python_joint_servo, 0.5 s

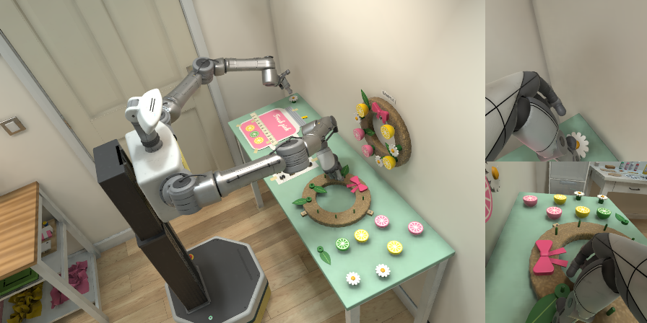R joints 88 24 -101 55 -105 94 -6, 728 -160 42, 42 -13 -90, -41 -91 -6, 21, tips 15 25 122, 17 77 123, 7 47 79, -11 43 71. L joints 77 61 -88 61 -124 56 -60, 815 482 89, 46 -11 -88, -24 -97 0, 21, tips 15 -24 122, 17 -77 123, 7 -47 80, -11 -43 71. Torso joints 668. Base. Camera 155 -1113 1301, 13 71 -70, 90 -37 -21
right.servo_j([1.538, 0.427, -1.762, 0.968, -1.825, 1.636, -0.107])
right.gripper.move(0.021)
right.move_thumb(0.015, 0.025, 0.122)
right.move_index(0.017, 0.077, 0.123)
right.move_middle(0.007, 0.047, 0.079)
right.move_ring(-0.011, 0.043, 0.071)
left.servo_j([1.337, 1.065, -1.537, 1.062, -2.168, 0.978, -1.050])
left.gripper.move(0.021)
left.move_thumb(0.015, -0.024, 0.122)
left.move_index(0.017, -0.077, 0.123)
left.move_middle(0.007, -0.047, 0.080)
left.move_ring(-0.011, -0.043, 0.071)
torso.move(0.668)
base.move(0.000, 0.000, 0.000)

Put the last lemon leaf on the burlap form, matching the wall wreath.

right.servo_j([1.561, 0.645, -1.742, 1.255, -1.703, 1.787, 0.120])
right.move_thumb(0.016, 0.025, 0.122)
right.move_middle(0.007, 0.047, 0.080)
left.move_thumb(0.015, -0.025, 0.122)
